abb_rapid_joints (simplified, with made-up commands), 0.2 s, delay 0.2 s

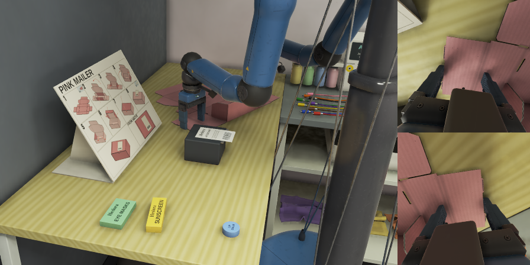R joints 4 19 73 3 -92 -16, 546 -237 16, -1 6 -100, 21 -98 -6, 82. L joints 0 1 95 3 -96 13, 447 204 15, 1 -5 -100, 22 -97 6, 83. Torso joints 697. Base. Camera -668 978 617, 73 -53 -43, -57 -82 3
T_ROB_R: MoveAbsJ [4.1,18.6,72.5,3.2,-91.8,-16.5], v10, fine, tool0;
T_ROB_R: g_MoveTo 82.4;
T_ROB_L: MoveAbsJ [-0.1,1.3,95.2,3.1,-95.7,13.1], v10, fine, tool0;
T_ROB_L: g_MoveTo 83.1;
Set_torso [696.7];
Set_base [0.0,0.0,0.0];

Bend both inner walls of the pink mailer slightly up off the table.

T_ROB_R: MoveAbsJ [4.7,18.7,77.2,6.7,-97.9,-16.2], v150, fine, tool0;
T_ROB_R: g_MoveTo 79.5;
T_ROB_L: MoveAbsJ [0.9,1.4,99.9,7.0,-99.9,12.6], v150, fine, tool0;
T_ROB_L: g_MoveTo 80.2;
Set_base [0.1,-0.1,0.0];
